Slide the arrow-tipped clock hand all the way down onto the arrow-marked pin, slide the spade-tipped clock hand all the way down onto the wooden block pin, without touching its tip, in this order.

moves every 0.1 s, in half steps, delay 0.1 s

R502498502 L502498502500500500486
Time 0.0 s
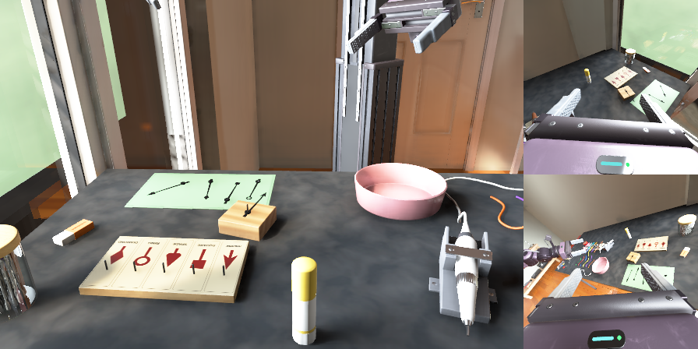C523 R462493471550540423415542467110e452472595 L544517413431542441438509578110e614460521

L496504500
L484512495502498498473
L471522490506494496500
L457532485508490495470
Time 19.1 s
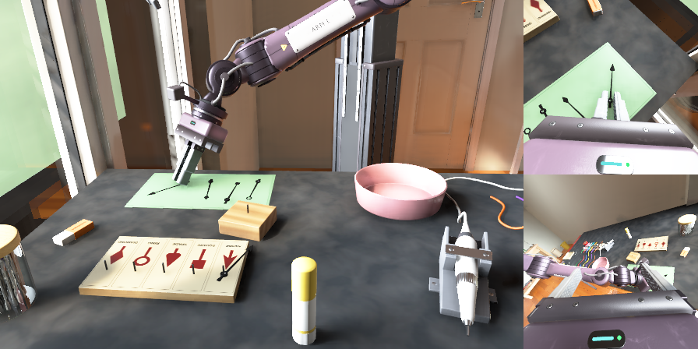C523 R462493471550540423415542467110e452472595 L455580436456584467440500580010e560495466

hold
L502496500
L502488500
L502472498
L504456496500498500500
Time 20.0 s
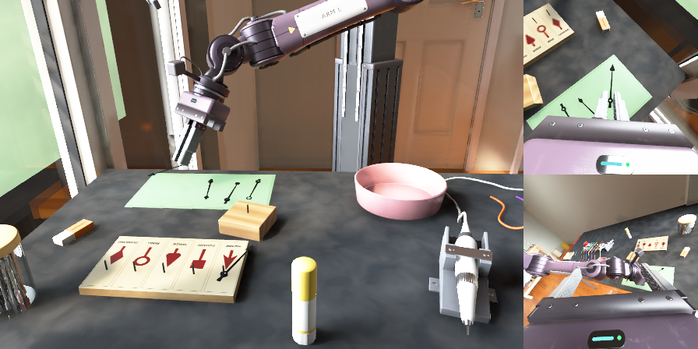C523 R462493471550540423415542467110e452473595 L459567432457584466437500578010e568495464

L565480422500492500500e541490493
L567494420500490500500e534492494
L567500420500490500500e528492494
L565500422500492500500e524492494
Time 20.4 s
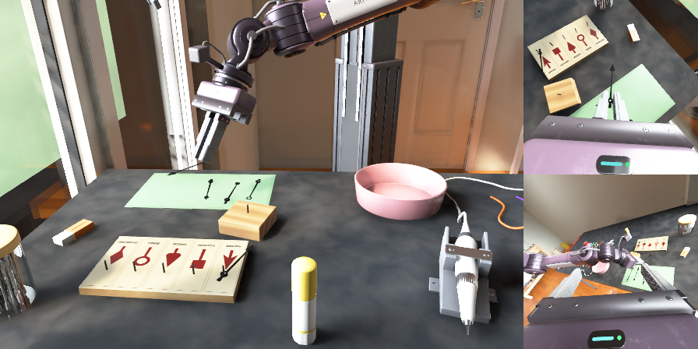C523 R462493471550540423415542467110e452472595 L472561415460584463432500573009e578492463

L559504430500494500500e518492493
L552512441498494500500e510494493
L541518455
L530522466
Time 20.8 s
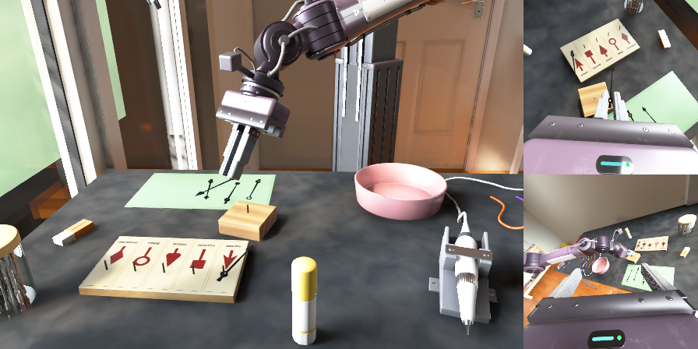C523 R462493471550540423415542467110e452472595 L485563399462584461428500570009e583491462

L517524479
L509522491
L504514500
L502504502
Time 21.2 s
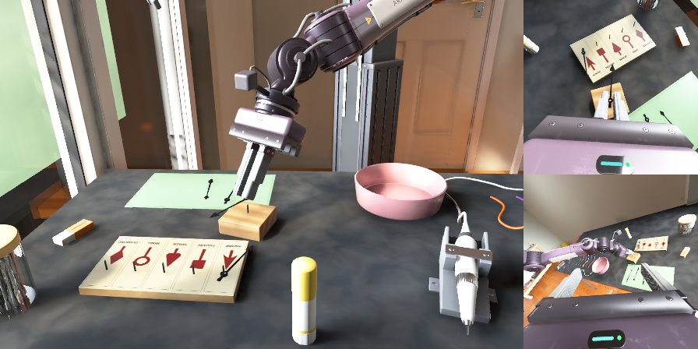C523 R462493471550540423415542467110e452472595 L490569394462584460428500569009e583490460

L502500502
hold
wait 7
L500498504
hold
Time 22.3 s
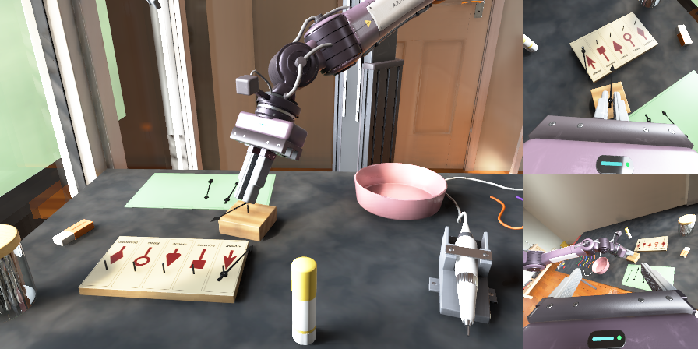C523 R462493471550540423415542467110e452472595 L490569394462583460428500569009e583490460

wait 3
L500500502
hold
L500502502
hold
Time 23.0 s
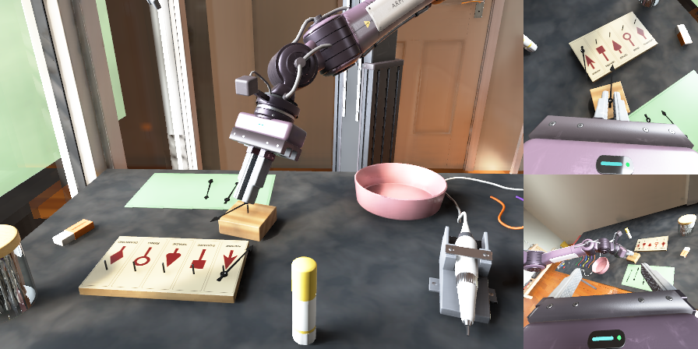C523 R462493471550540423415542467110e452472595 L490570394462584460428500569009e583490460

L500502504
L502502502
L502502502
L502504502
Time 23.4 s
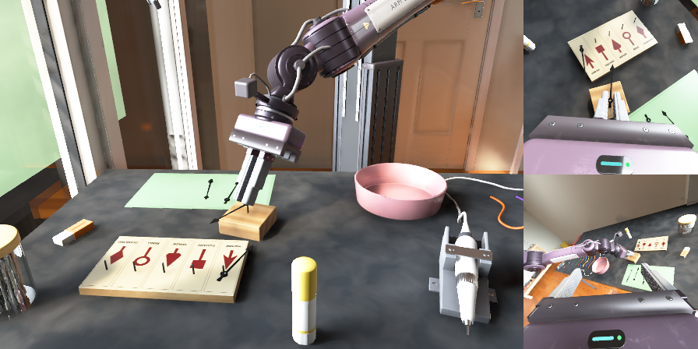C523 R462493471550540423415542467110e452472595 L489571394462583460428500569009e582490460

hold
L500498502
L502498502
hold
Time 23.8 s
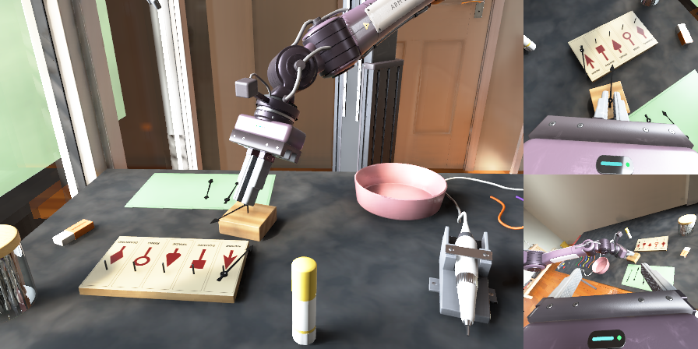C523 R462493471550540423415542467110e452472595 L489571394462583460428501569009e582490459

hold
hold
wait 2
L500496502
L502494500
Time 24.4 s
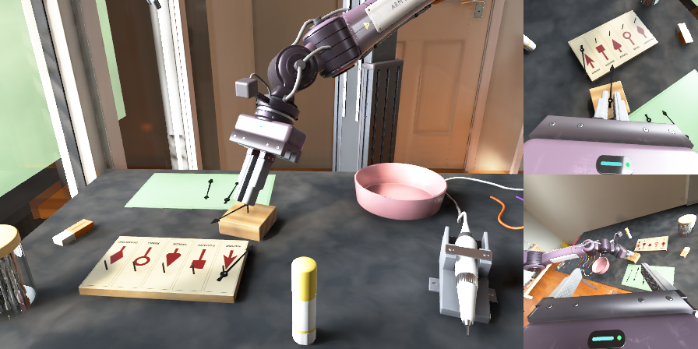C523 R462493471550540423415542467110e452472595 L490571394462584460428500569009e582490459

hold
hold
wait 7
L502500502
hold
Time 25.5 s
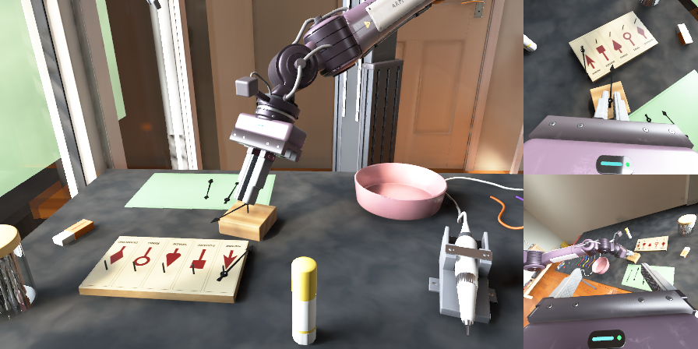C523 R462493471550540423415542467110e452472595 L490570394462584460428500569009e583490459

L500502502
hold
L500502502
L502502502
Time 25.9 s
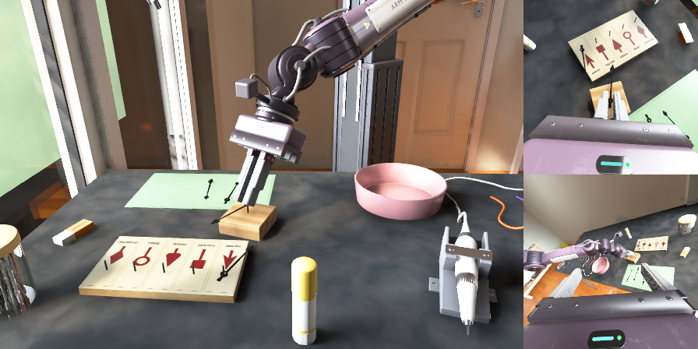C523 R462493471550540423415542467110e452472595 L490571394462584460428500569009e582490459

L502502502
L502502502
L500504500
L500508500
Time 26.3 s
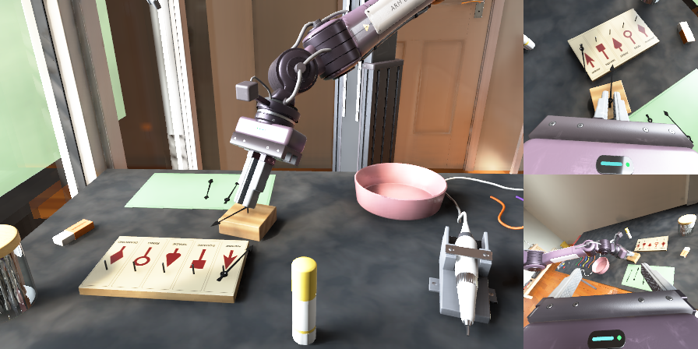C523 R462493471550540423415542467110e452472595 L490572394462584460428500569009e582490459

L502510502
L502508502
L502504502
L502502502
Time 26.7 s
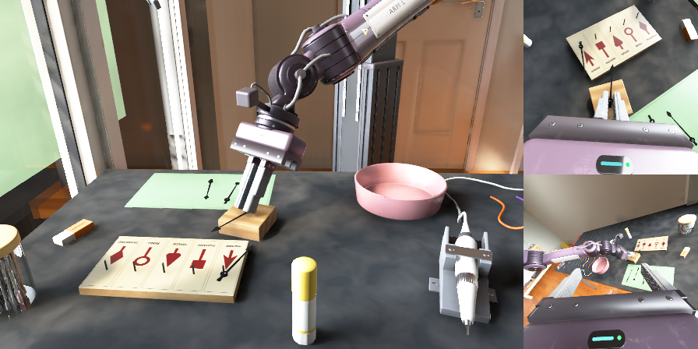C523 R462493471550540423415542467110e452472595 L490574394462584460428500569009e581490459

L502504502
L500504502
L500498502
hold
